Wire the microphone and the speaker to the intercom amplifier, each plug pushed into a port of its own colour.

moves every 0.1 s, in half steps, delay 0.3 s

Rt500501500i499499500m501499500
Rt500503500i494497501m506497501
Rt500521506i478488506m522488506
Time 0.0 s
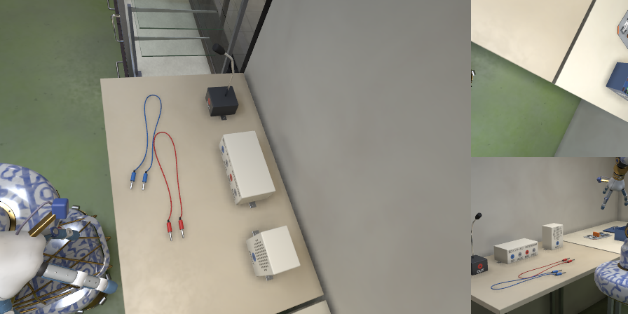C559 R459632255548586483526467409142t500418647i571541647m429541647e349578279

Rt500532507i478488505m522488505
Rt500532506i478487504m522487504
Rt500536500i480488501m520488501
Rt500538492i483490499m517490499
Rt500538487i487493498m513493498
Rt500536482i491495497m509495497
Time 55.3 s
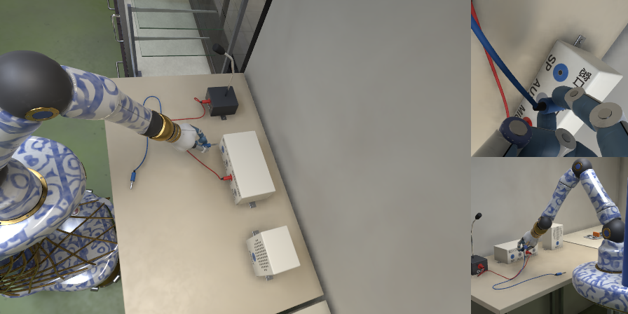C559 R518699363568571521568429520020t500529603i513504650m488504650e444588317

R514538504500496500500
R517550506500496500500e553544484
R522550506500496500500
R521542504
R515526505
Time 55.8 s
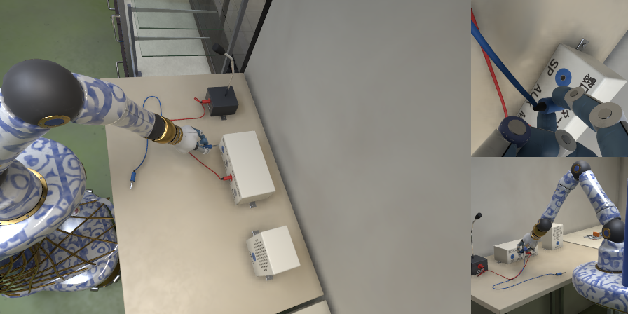C559 R520705364567571522567429522020t500529602i513504650m488504650e451594315

R508512502
R503504501
hold
hold
R501500502502498499500
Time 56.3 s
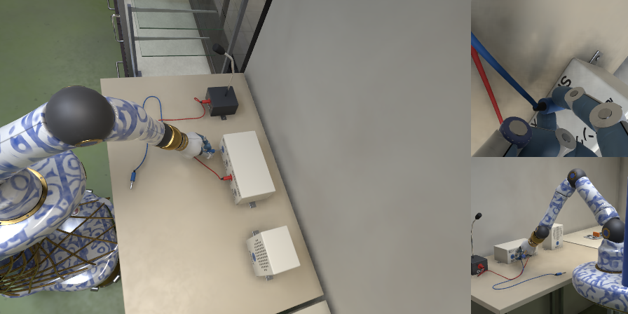C559 R524713365567571523567429523020t500529602i513504650m488504650e458600315

R504500502
R505500501501500497500
R508500502501500497500
R512500505501500497500
R514500504
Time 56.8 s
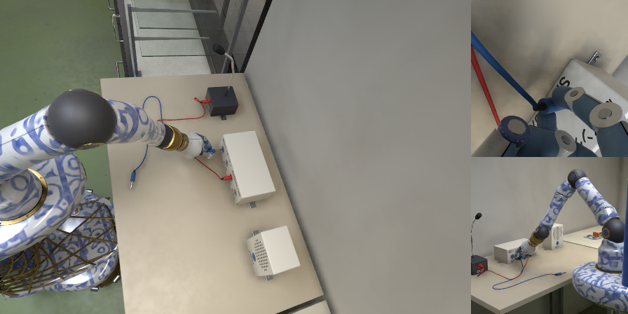C559 R524713365567570524566428523020t500529602i513504650m488504650e458601314

R511500503
R508502502
R505502501
R505502501
hold
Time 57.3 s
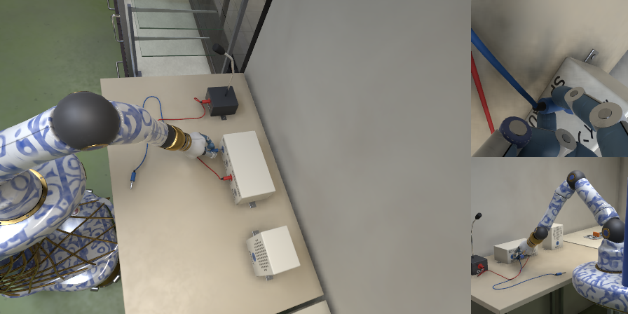C559 R527713366568569524565428523020t500529602i513504650m488503650e459602314

hold
Ri509505501m491505501
Rt500500499i508505500m492505500
Ri508506500m492506500
Ri508506499m492506499
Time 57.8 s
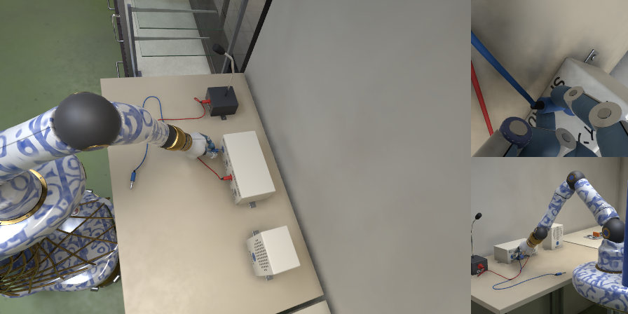C559 R527713366568569524565428523021t500529603i513503650m488503650e460603314

Ri507507499m493507499
Ri504505498m495506498
Rt500500501i501503498m498504498
Ri500501498
hold
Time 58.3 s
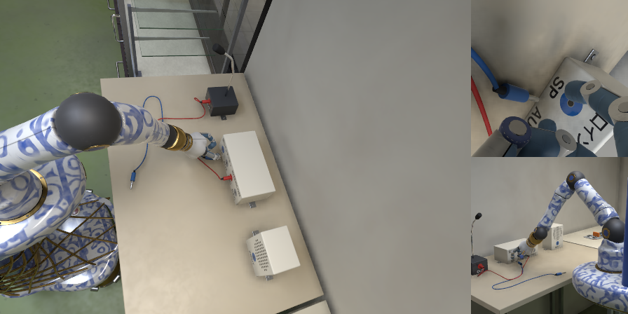C559 R528713366568569524565428523039t500529601i525513649m476512649e460603314

Ri500501499m499500499
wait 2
R500488500
R500476500
R498462501
R497454499500504500500
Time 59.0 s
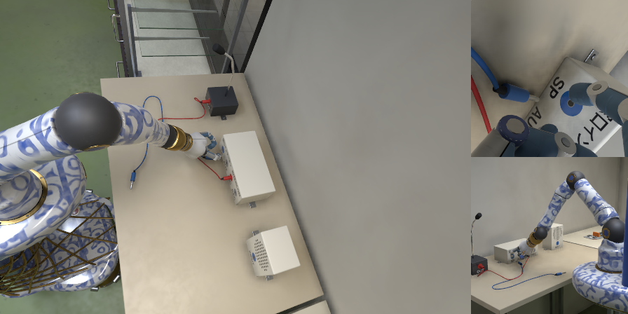C559 R528713366568569524565428523041t500529602i524514647m475514647e459602314

R489468497499512503500
R480490493499522503500
R473514493499530503500e489496541
R472526491499534503500e498506545
R474526492499528503500e502510536
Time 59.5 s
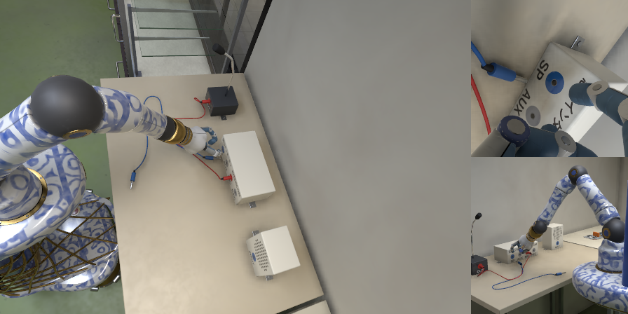C559 R526705365569570518568428517041t500529602i524514647m475514647e453595318

R483518494498520501500
R491508496
hold
hold
hold
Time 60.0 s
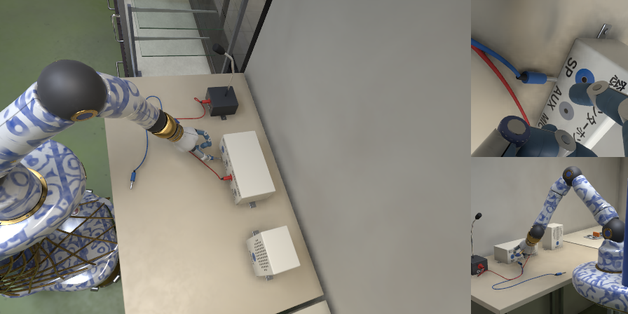C559 R520710363571571503570429503041t500529602i524514647m475514647e453597325

R504510500
R507522500500502500500
R510536501
R510544501500502500500
R509540499
R504532500
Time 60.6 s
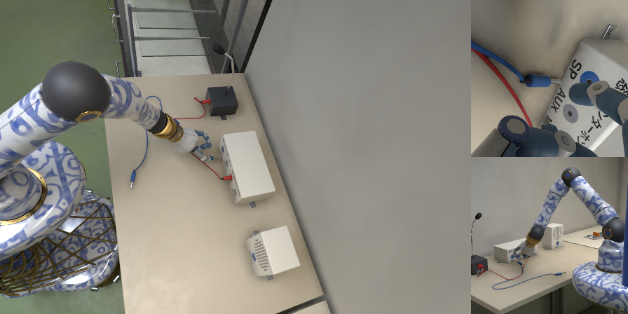C559 R521713363571571503571429503041t500529603i524514647m475514647e456601326

R502522499
R500514500
R500506500
hold
hold
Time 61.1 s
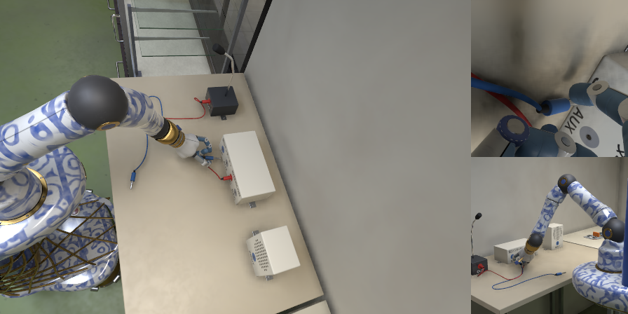C559 R523722363571571502571429502041t500529602i524514647m475514647e461607327

Ri492495500m509495500
Ri492495502m508496502
Ri492495501m509496501
Ri491495501m509495501
Ri490494499m509495500
Ri491494499m508494500
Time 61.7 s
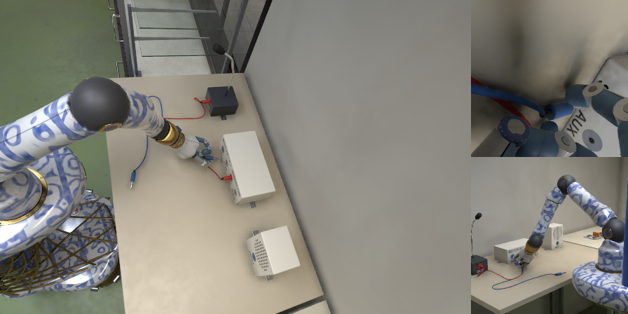C559 R523722363571571502571429502032t500529602i518511648m481511648e461607327

Ri490492497m508493499
Ri489492496m510492497
hold
hold
Ri489494495
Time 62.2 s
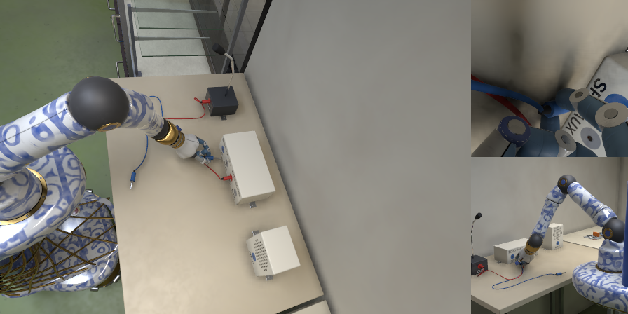C559 R523722363571570502570429502023t500529602i512507650m487508651e460607327

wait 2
R500502500
R500496500
R498478501i490496496m510494496
R497460499i490498496m510496496
R496442500500498500500
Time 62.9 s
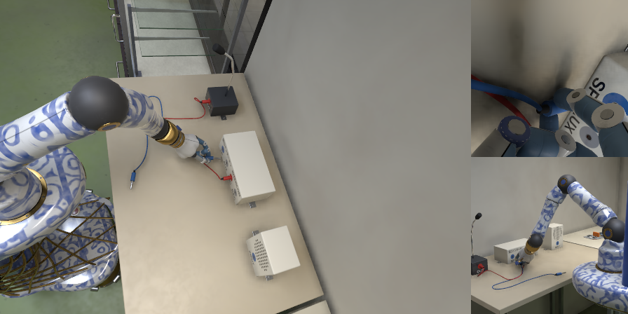C559 R523721363571570502570429502021t500529602i512505650m487506651e460606327

R494434501500494500500
R491438501500486500500
R488448500500478500500
R487456498500474500500
R487464498500472500500
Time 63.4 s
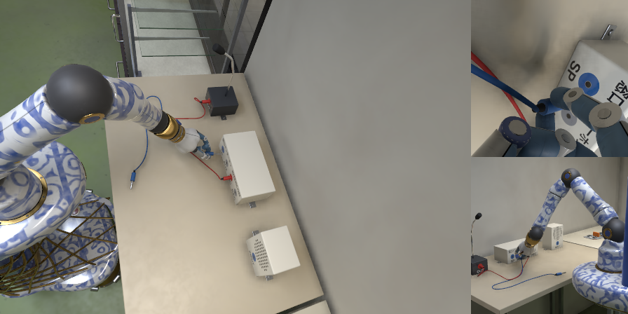C559 R522709363571571505570429504020t500529603i511503650m487503651e451595323

R489474497500478500500
R492484498500484500500
R496492500
hold
hold
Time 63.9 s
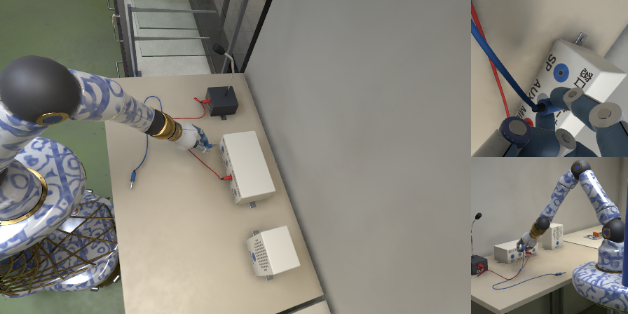C559 R518699363568571519568429520020t500529603i511503650m487503651e445588315

hold
R503510501
R508522502
R513538502e533530502
R514550504502498499500e544540500
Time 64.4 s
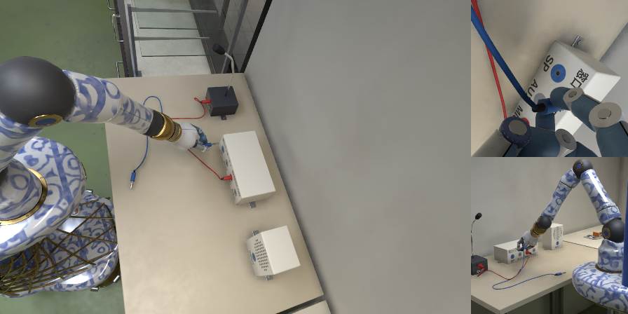C559 R518699364568571521567429521020t500529602i511503650m487503651e446589315

R516552504
R516544504
R511528503
R506514503
hold
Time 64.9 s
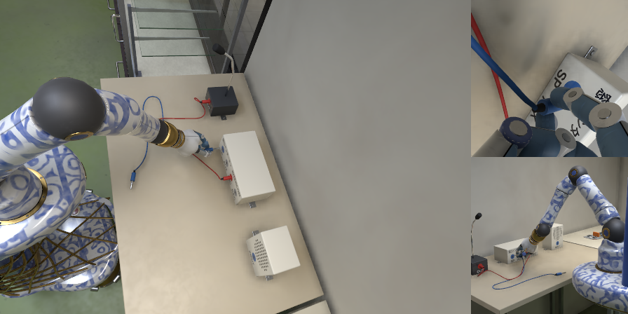C559 R522711365568570522567429521020t500529603i511503650m487503651e456598315

R502500499
hold
hold
R503500501501502497500
R505500501
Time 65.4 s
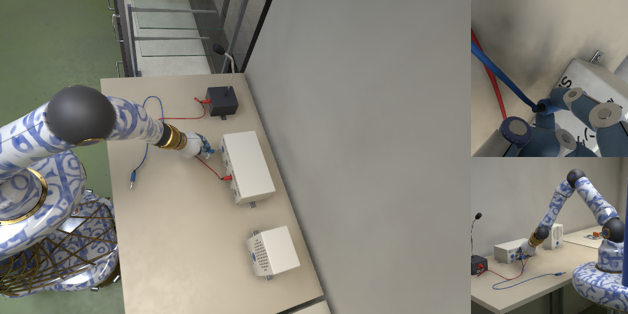C559 R523713365568570522567429521020t500529602i511503650m487503651e458600315

R509500504502504499500
R512500505500504500500
R513500506
R512500505
R510500501
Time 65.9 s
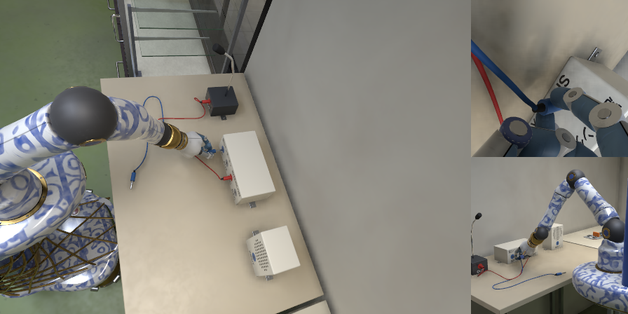C559 R525713366569569521567428519020t500529603i511503650m487503651e458601316

R507500500
hold
hold
hold
Ri508505500m491505500
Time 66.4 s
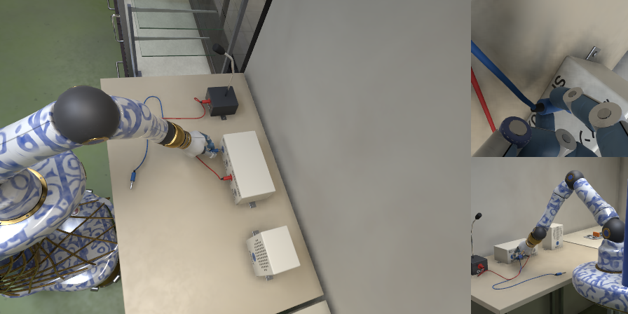C559 R527713366569569520567428519020t500529602i511502649m487502650e459602317

Rm492505500
Ri508506500m492506500
R500502500t500500499i508506499m493507499
Rt500499498i507507498m494507498
Rm496505498
Rm498503498
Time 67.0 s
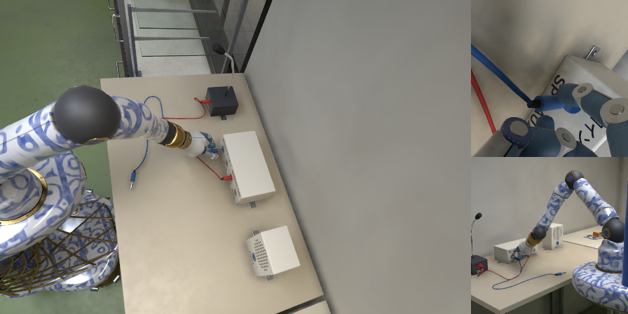C559 R527713366569569520567428519032t500529602i519508649m479508650e459602317

hold
Rt500500501m500501499
Rt500501502i500501500
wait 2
R496494500
R490490499
R484484496500498500500
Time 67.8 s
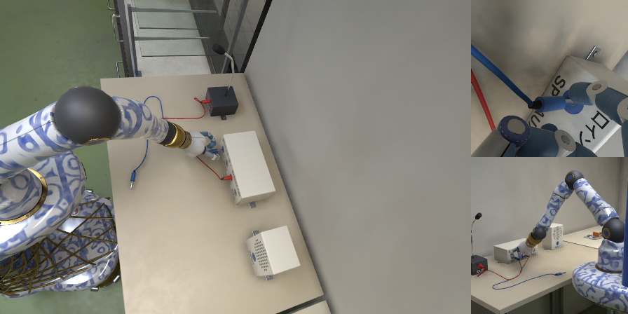C559 R527713366569569520567428519041t500529603i524514647m475514647e459602317

R479480496
R482482497
R487488498
R495494499
hold
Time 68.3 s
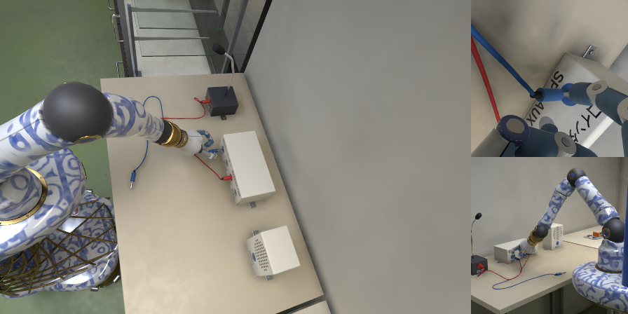C559 R523709366569569521566428520041t500529603i524514647m475514647e456598316

hold
hold
Rt500489522i497498500m503499500
R500500500500498500500t500479531
Rt500478529
Rt500480516
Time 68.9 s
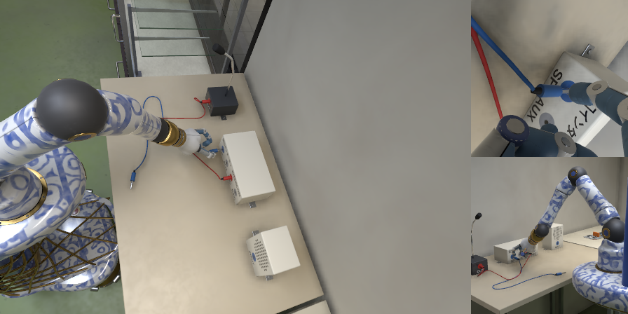C559 R522709365569569521566428520039t500527607i524514647m476514647e455597316

Rt500481510
Rt500481508
Rt500482506
Rt500490501
Rt500495499
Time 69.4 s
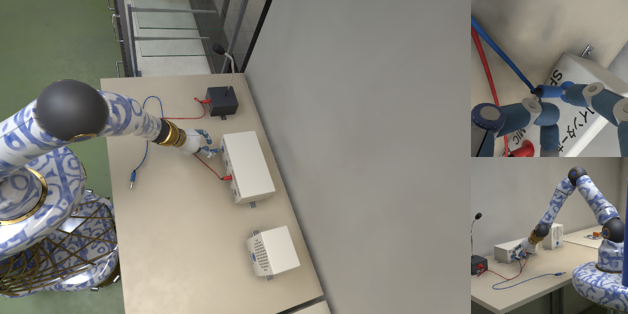C559 R522709365569569522566428520021t500494640i521512647m478513647e455597315

Rt500495502
Rt500493505
hold
hold
R503502501
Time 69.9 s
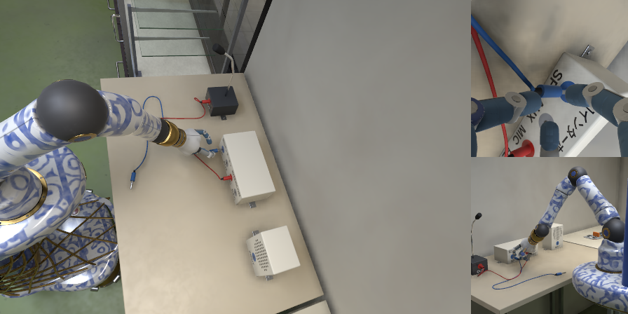C559 R522709365569569522566428520030t500481645i521512647m478513647e455597315

R505504501
R508506502
R509506504
R512504505
R514502504
R514500504e500502512
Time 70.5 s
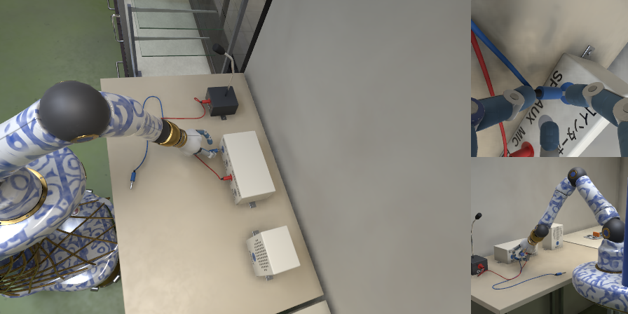C559 R524710366569569522566428520032t500477647i521512647m478513647e456599316

R513498502e497500511
R513496502e499500505
R514496504t500505499e501502502
R514498504t500509498e503502501
R513498502t500513496e504504500
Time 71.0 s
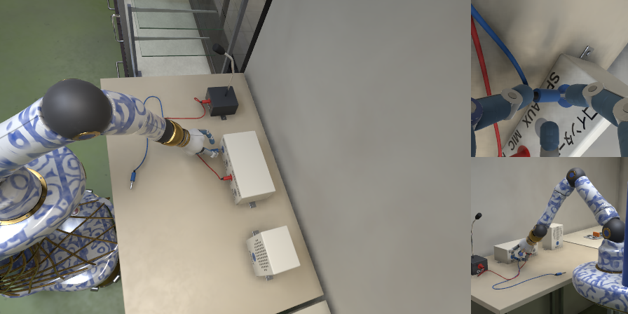C559 R526710366568570522567428521034t500474647i521512647m478513647e456599317

R510500501t500517494e503504498
R504500500t500520492e503502498
R502500499t500519492e502502496
R497498499t500504499e501500497
R499498498t500496501e501500497
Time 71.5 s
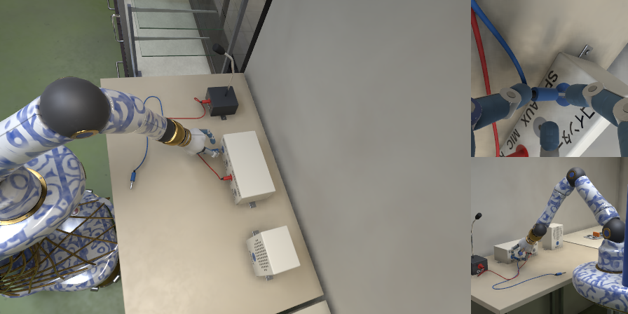C559 R526709367568570521567429521030t500481646i521512647m478513647e456598317

Rt500494502e502500499
R503500501500500500500t500495502
R501500502
Rt500498501
hold
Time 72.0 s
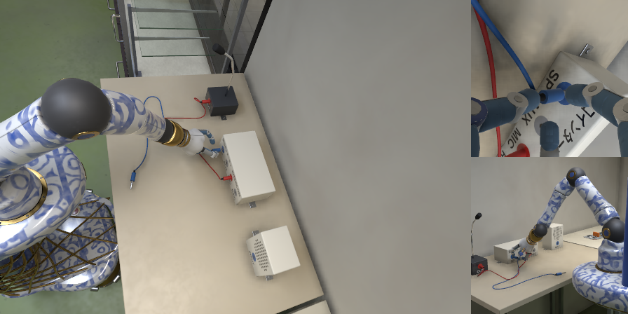C559 R526709366569570522566428520031t500480646i521512647m478513647e456598317

R503500501
R505500501
R511500503t500499500
R516500504
R522500506
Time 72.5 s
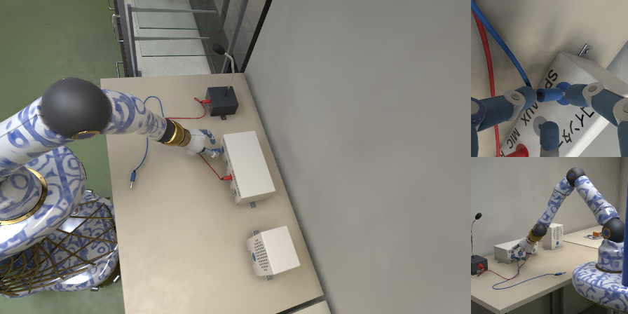C559 R526709366568570521567428520032t500478647i521512647m478513647e456598317

R525500507t500502499
R529502506t500506499
R533504506t500511498
R534504508t500516497
R534504508t500522496
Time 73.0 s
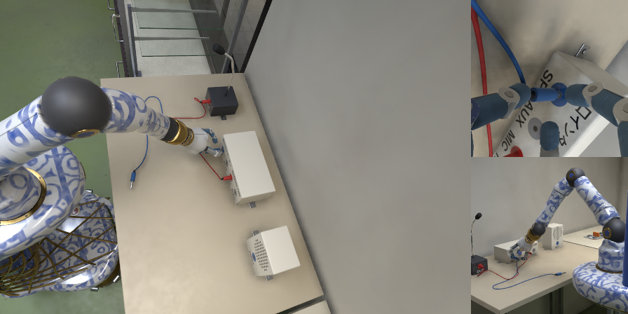C559 R528709367567571522568430521036t500472647i521512647m478513647e456599319

R534506508t500522495
Rt500523494
Rt500526492
Rt500527490
Rt500529488
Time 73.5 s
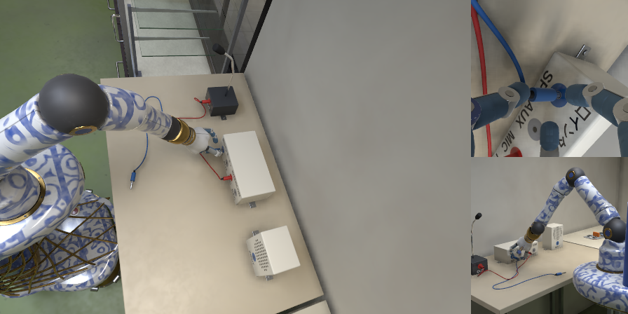C559 R528709367565573521569431521036t500472648i521512647m478513647e456599319

R533502506t500530486
R523504503t500526486
R505494497t500520489
R495496496t500515492
R486494492t500507496
R481492490t500497501
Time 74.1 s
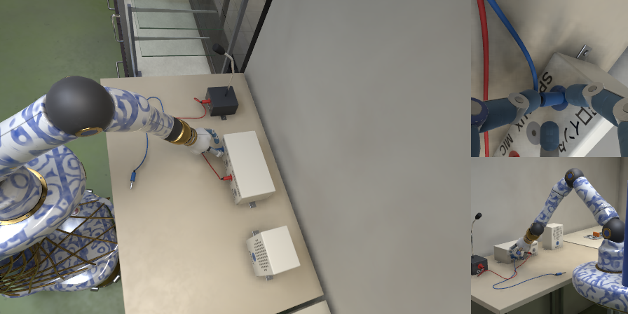C559 R529710368566572521568430521028t500484644i521512647m478513647e457600319

R478498494t500486507
R486500496t500487506
R494500497t500492503
R497500499
Rt500498501
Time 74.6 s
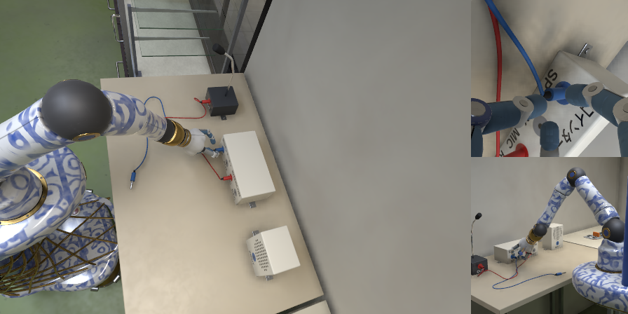C559 R525709366568570521567428521028t500483644i521512647m478513647e456598316

hold
hold
R503500501
R505500501
R511500503
R516500504
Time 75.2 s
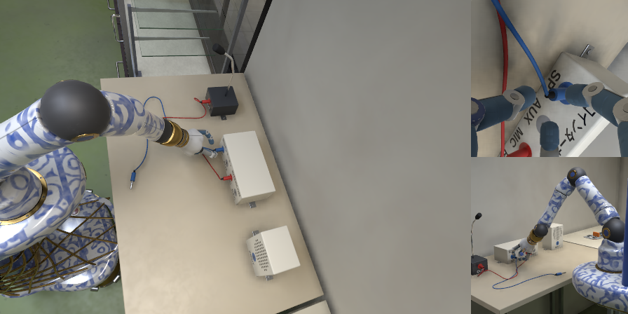C559 R525709366568570522567428520032t500477647i521512647m478513647e456598316

R519500505
R519500505
R519498505
R522498506
R522500506
